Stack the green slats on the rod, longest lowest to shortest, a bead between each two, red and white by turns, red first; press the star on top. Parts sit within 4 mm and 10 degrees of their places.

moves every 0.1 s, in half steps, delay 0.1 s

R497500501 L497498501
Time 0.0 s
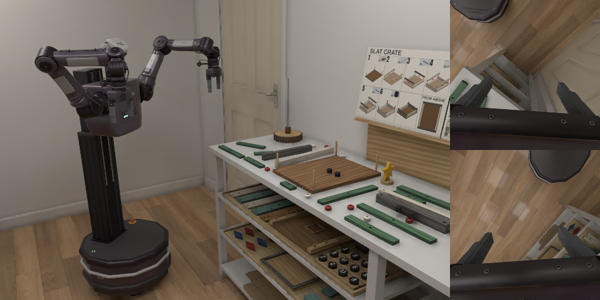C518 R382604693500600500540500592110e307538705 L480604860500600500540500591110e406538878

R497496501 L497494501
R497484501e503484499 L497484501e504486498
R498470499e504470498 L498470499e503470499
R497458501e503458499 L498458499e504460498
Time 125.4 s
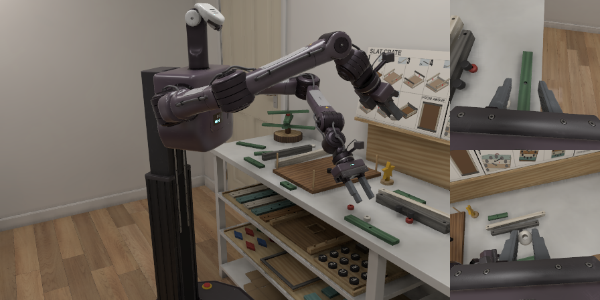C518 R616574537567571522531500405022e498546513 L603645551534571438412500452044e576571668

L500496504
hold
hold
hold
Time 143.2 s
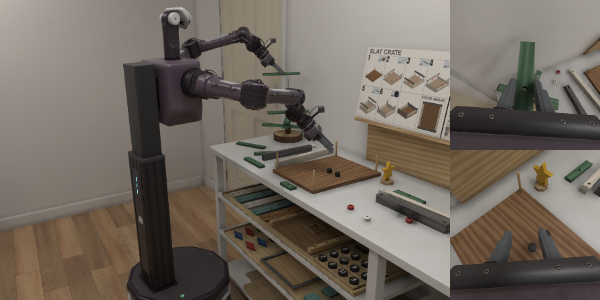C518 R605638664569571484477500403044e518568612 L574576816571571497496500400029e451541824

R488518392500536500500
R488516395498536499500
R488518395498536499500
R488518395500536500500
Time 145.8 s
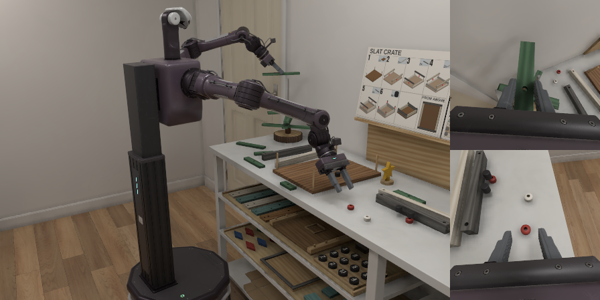C518 R599652590532571437410500455044e514567609 L574576817571571498496500400029e451541824

R504516484 L516504484
R512528475 L530506471
R515538469 L535508467
R513542473 L526508474
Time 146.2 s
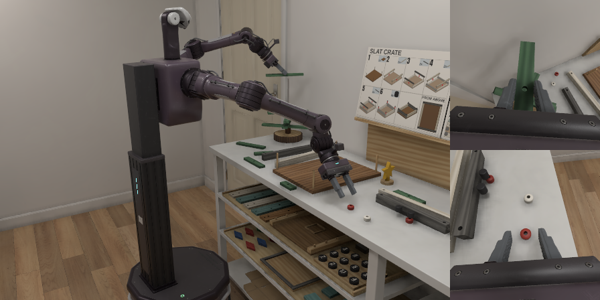C518 R601657586531571437410500456044e516568610 L579578812571571497496500400029e455541821

R505538482 L513506485
R498526495 L502506497
R496514500498500499460 L495508502
R497506501500500500460 L494512503
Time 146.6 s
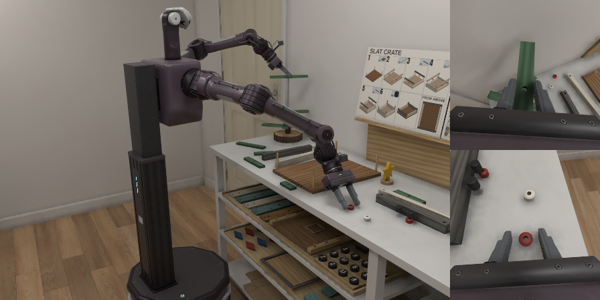C518 R603665583531571437410500456044e519571612 L583580809571571498496500400029e459542818

R497500501500500500460 L496520500
L497536498
R497498501500500500466 L497546501
R497496501 L497548501
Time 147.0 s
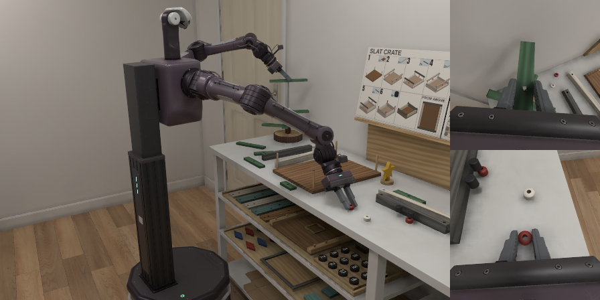C518 R602666583531571437410500456022e520572613 L583586809571571498497500400029e459545819

L496558500
L496582500
L497602501
L497602501
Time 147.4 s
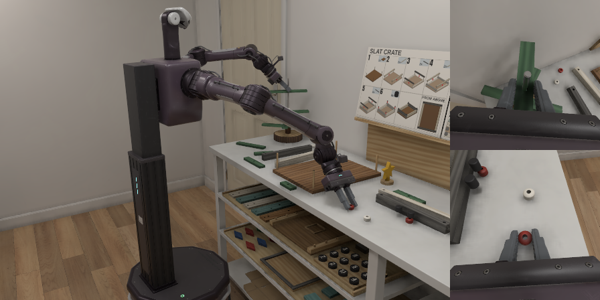C518 R602666583531571437410500456022e520572613 L583602809571571498497500400029e459552822

L496586500
L496558500
L496534500
L496518500
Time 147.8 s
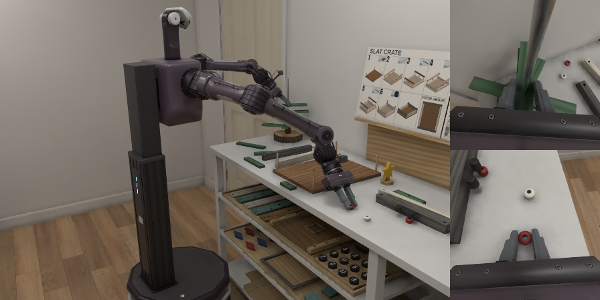C518 R603666583531571437410500456022e520572613 L583619809571571498496500400029e459561823

L496510500500500500515
L497504501
L497500501
hold
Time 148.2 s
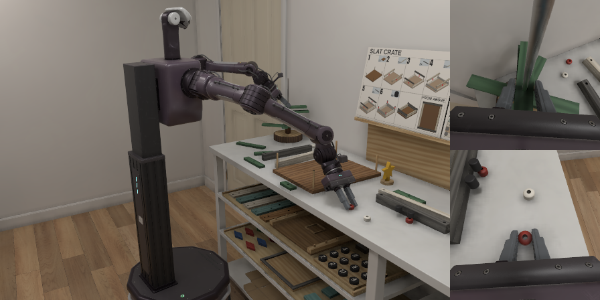C518 R602666583531571437410500456022e520572613 L583621809571571498496500400039e459562823

hold
hold
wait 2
L486490501
L471480502
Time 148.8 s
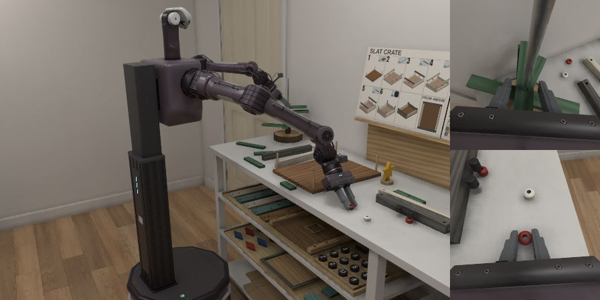C518 R602666583531571437410500456022e520572613 L582621809571571498496500400044e459562823

L450462504
L428452501500502500500
L412460489500508500500
L400482478500516500500e425490538
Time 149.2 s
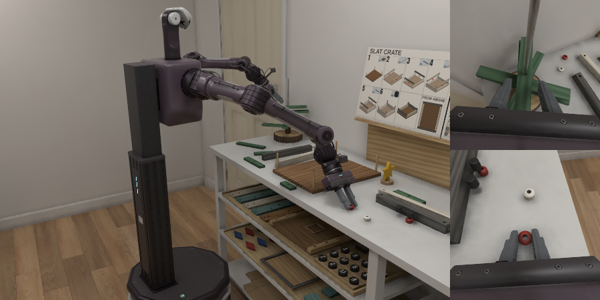C518 R602666583531571437410500456022e520572613 L570613809571570497495500400044e450559829

L399506468499522502500e424496533
L401524460499526502500
L403538456499530502500
L405546457499532502500
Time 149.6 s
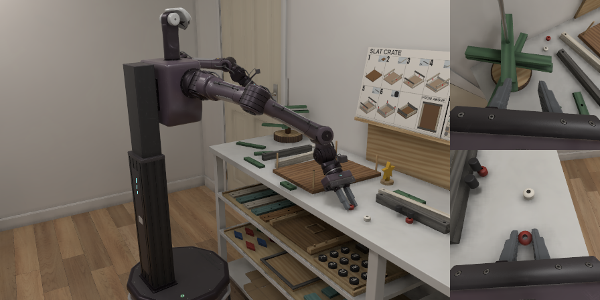C518 R602666583531571437410500456022e520572613 L549615801569571485479501402044e432559837

L413560460500532500500
L421572465498530499500
L433584469497530501500
L445590476500530500500
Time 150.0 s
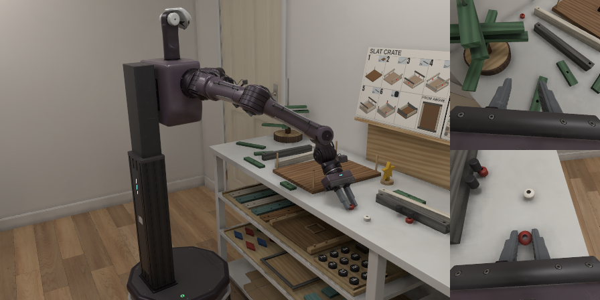C518 R602666583531571437410500456022e520572613 L531629793564571470457500410044e418565840

L455592479500528500500e496526500
L463584484500524500500e505520498
L474562490500518500500
L481538494500510500500
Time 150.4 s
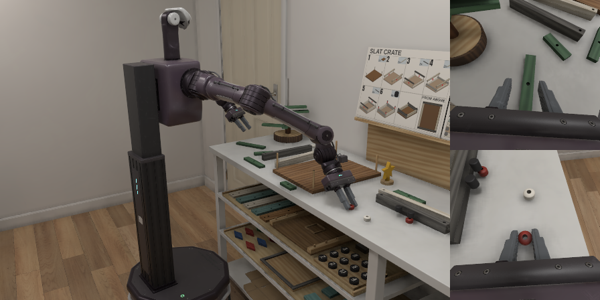C518 R603666583531571437410500456022e520572613 L522648789556571458440500420044e416571840

L489516499500504500500
hold
L497498501
hold
L498500499
L502506497
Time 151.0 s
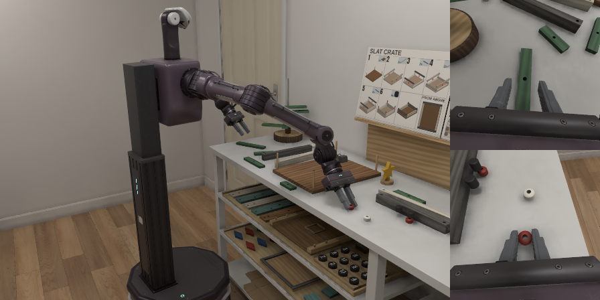C518 R602666583531571437410500456022e520572613 L521652788555571456437500422044e416572840

L509512492
L519526483
L524536477
L523542479
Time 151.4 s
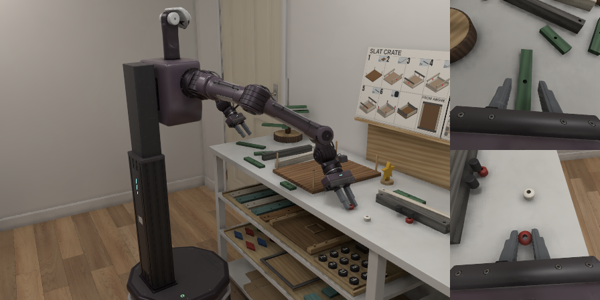C518 R602666583531571437410500456022e520572613 L524655786555571456438500422044e420574840

L517544482
L508534491
L501522498
L496510502
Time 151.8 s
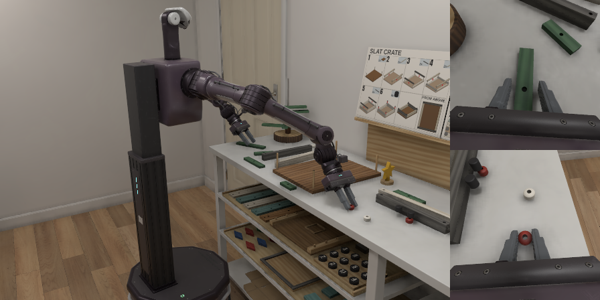C518 R603666583531571437410500456022e520572613 L528664782555571456437500422044e427579838

hold
hold
L498498499498500499460
L498500499498500499460
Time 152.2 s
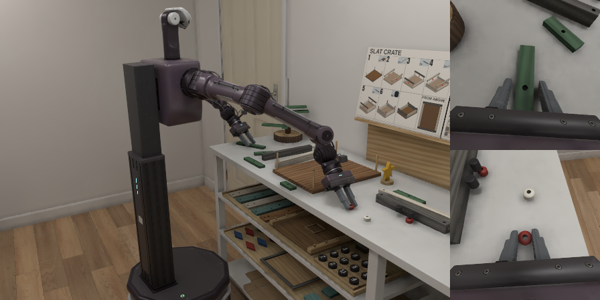C518 R602666583531571437410500456022e520572613 L528666782555571456438500422044e427580837

L497500501500500500460
hold
L497498501
L497498501500500500468
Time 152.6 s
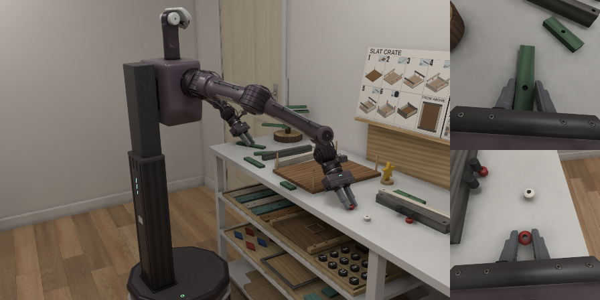C518 R602666583531571437410500456022e520572613 L528666782555571456438500422029e427580837

hold
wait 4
R497484501
R497464501
R498438508500498500500
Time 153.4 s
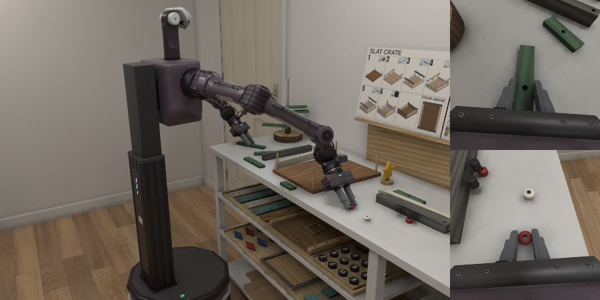C518 R603665583531571437410500456022e519571613 L528666782555571456438500422029e427580837

R495420520500494500500
R495426550500484500500
R494442579500474500500
R494452600500468500500
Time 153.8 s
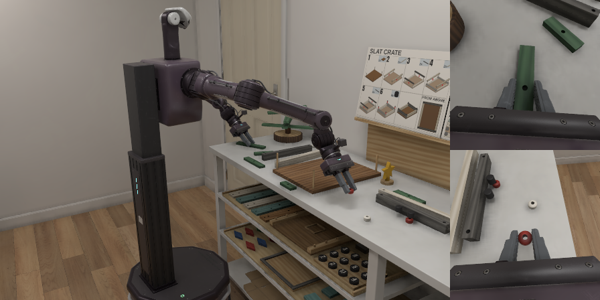C518 R602650588535571439413500450022e513566608 L528666782555571456438500422029e427580837

R494458607500466500500
R493462609500466500500
R492464608500466500500
R492462608500464500500
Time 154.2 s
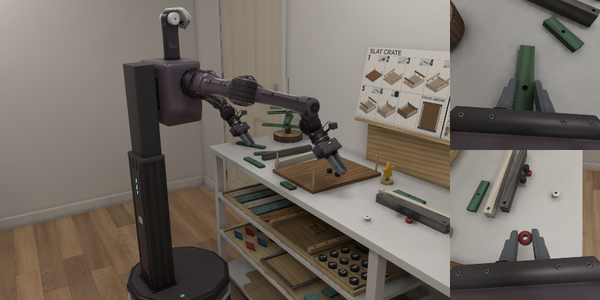C518 R601641611549571450429500430022e509563605 L528666782555571456438500422029e427580837

R492462608500464500500
R492462611500464500500
R492462611501464498500
R491462610500466500500
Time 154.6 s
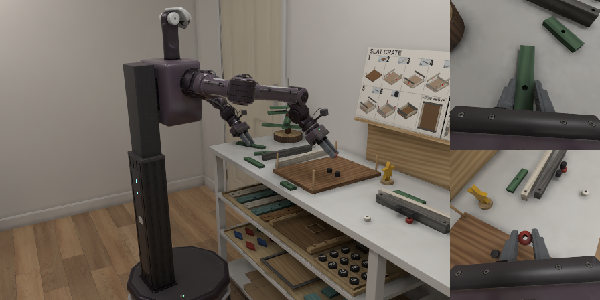C518 R600633635561571465450500413022e508562605 L528666782555571456438500422029e427580837

R491462610500466500500
R490462611500464500500
R488460610500464500500
R488460610502464501500
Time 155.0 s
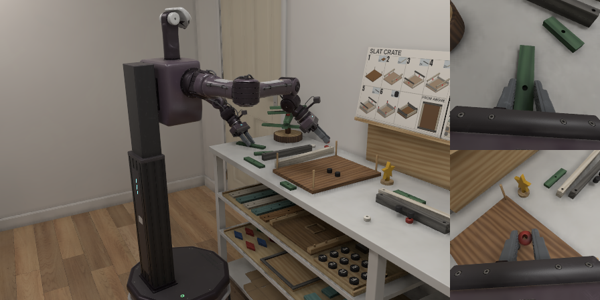C518 R598625659569571482475499403022e512564608 L528666782555571456438500422029e427580837

R488462610502466501500
R488462610500466500500
R487462612500464500500e546508540
R487460612501464498500
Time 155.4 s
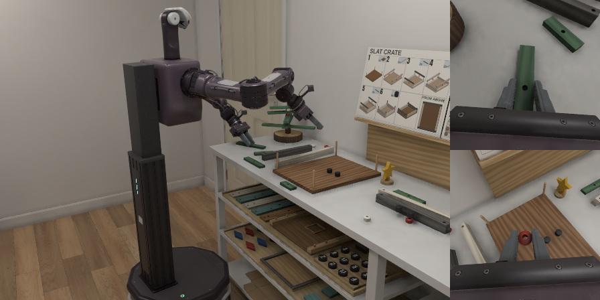C518 R596617684570571501502500400022e520567613 L528666782555571456438500422029e427580837

R488458610501464498500
R485464608500464500500
R485460611500466500500
R485460611500466500500
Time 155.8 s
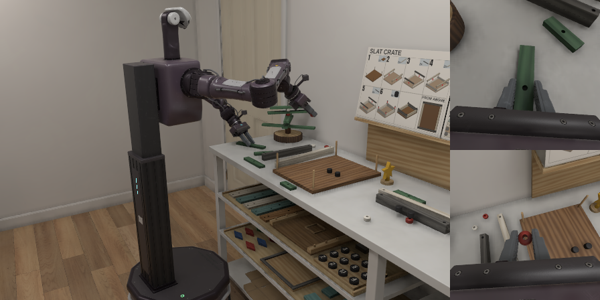C518 R593609708568571520529500404022e530568623 L528666782555571456438500422029e427580837

R484462610500464500500
R484462610503464499500e534492558
R485460608503464499500
R483460607500464500500
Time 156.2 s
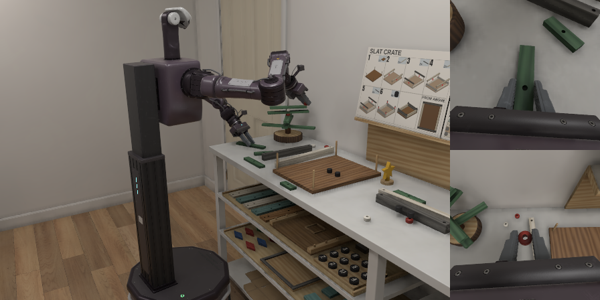C518 R591601733560571538553500415022e539568636 L528666782555571456438500422029e427580837

R483462607500466500500
R483460607501466498500
R483460607501464498500
R481460606502464501500
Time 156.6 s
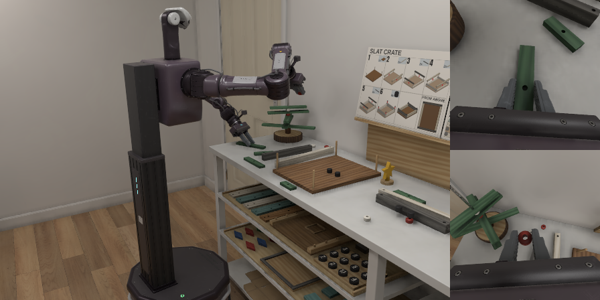C518 R587592757548571552574500433022e545566652 L528666782555571456438500422029e427580837

R481462606502464501500
R482462605501466498500
R481462602501466498500
R481462599500466500500
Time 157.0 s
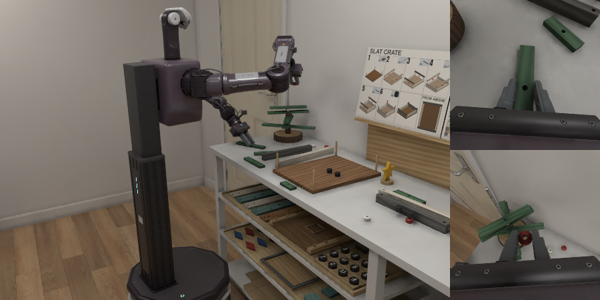C518 R584584781532571563589500455022e547562670 L528666782555571456438500422029e427580838

R484466590500470500500
R487474564501478498500
R491482536503488499500
R495490513502494501500
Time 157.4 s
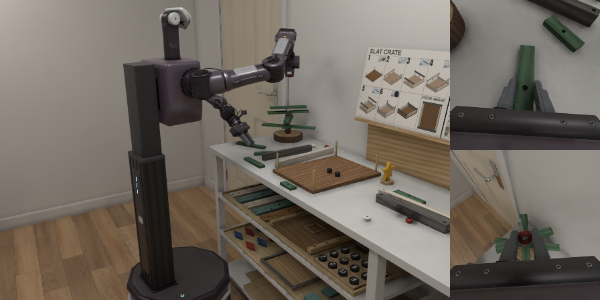C518 R581577800517571568597500476022e544554688 L528666783555571456438500422029e427580838

hold
hold
hold
R499500497
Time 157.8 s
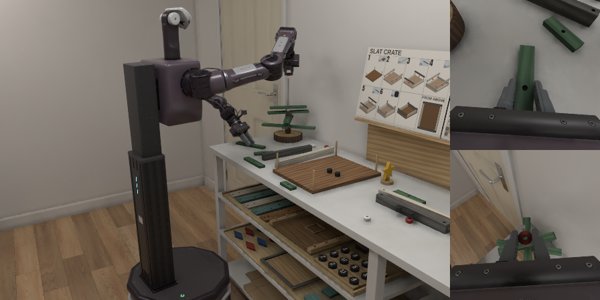C518 R580576802515571569598500479022e543553691 L528666782555571456438500422029e427580838

hold
R497500501
R498502508
R499504518
R502508529
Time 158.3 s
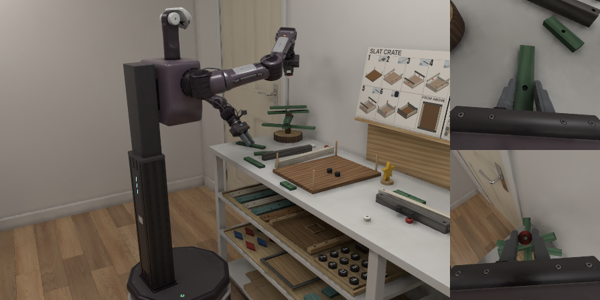C518 R580577804515571569598500479022e543553692 L528666782555571456438500422029e427580838

R501508531
R499506522
R499506511
R497508501
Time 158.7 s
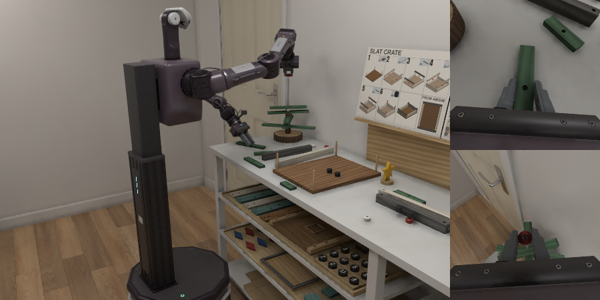C518 R581579810515571569598500479022e541552698 L528666783555571456438500422029e427580838

R498512496
R498514496
R498522496
R498532496
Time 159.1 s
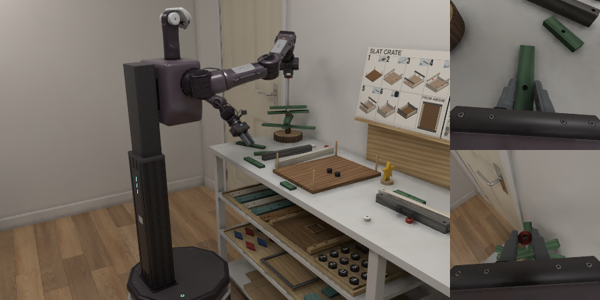C518 R581581811515571569598500479022e541554698 L528666782555571456438500422029e427580838

R499542497
R499544497
R498556496
R498582496
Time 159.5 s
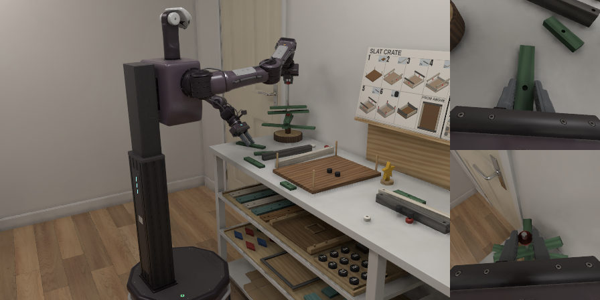C518 R581590811515571569598500479022e542559696 L528666783555571456438500422029e427580838

R499598497
R499594497
R498576496
R498550495
